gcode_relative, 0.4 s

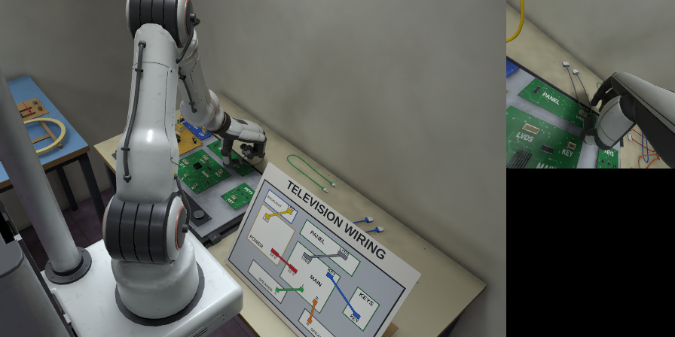R 527 333 47, 0 -9 -100, 100 -7 0, 18, tips 24 39 155, 24 95 156, 9 62 99, -14 57 92, -31 56 80. Base. Camera -111 -494 967, 47 58 -67, 78 -63 0

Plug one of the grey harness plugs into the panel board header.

G91 G1 X42.8 Y32.0 Z48.2 A9.3 B-7.3 C-9.3 S18.7
M100 (thumb) 0.1 1.3 0.0
M100 (index) 0.2 -1.6 -0.2
M100 (middle) 0.0 -0.1 5.3
M100 (ring) 0.1 0.1 1.7
M100 (little) 0.6 -0.6 3.7
